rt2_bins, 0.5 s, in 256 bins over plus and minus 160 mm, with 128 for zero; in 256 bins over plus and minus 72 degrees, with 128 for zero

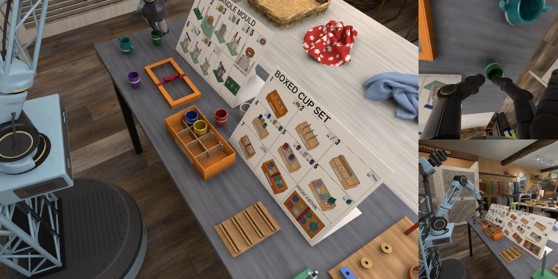R 598 469 81, 9 26 -96, -38 90 21, 12, tips 0 -19 175, 30 126 155, 0 17 178, -30 126 155. Base. Camera 415 -714 863, 20 57 -80, 94 -33 0

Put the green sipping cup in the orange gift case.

0 128 128 117 128 128 128 235 128 128 128 128 128 128 128 128 128 128 128 128 128 128 128
